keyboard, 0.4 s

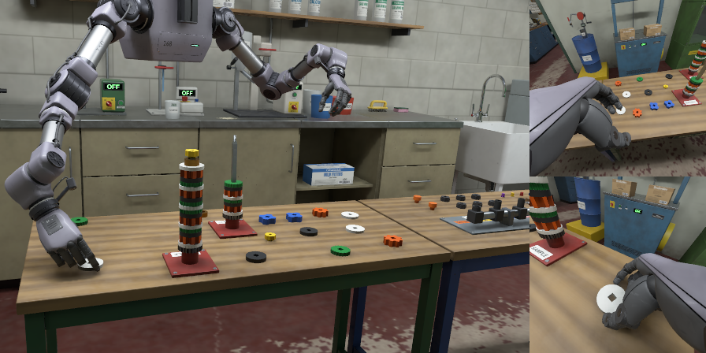R -381 480 1044, 35 89 29, 56 5 -83, 37, tips 15 10 124, 24 81 126, 5 43 74, -11 40 66, -27 37 59. L 228 171 1720, -40 89 -21, -55 -5 83, 45, tips 15 -17 124, 23 -77 125, 5 -77 125, -11 -40 66, -27 -38 59. Base. Camera 493, 1 24 97, 100 -6 0

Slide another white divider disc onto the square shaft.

R> f2 x17 thumb 1 0 0 index 1 -2 0
